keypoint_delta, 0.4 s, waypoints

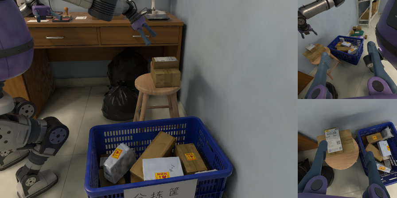R 14 273 1168, 64 77 -4, -29 19 -94, 100. L -526 179 1199, 66 29 -70, -72 -4 -69, 100. Camera 998, 0 49 87, 100 -1 0

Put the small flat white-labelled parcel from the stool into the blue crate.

R556514546463503547561471534 L500505500
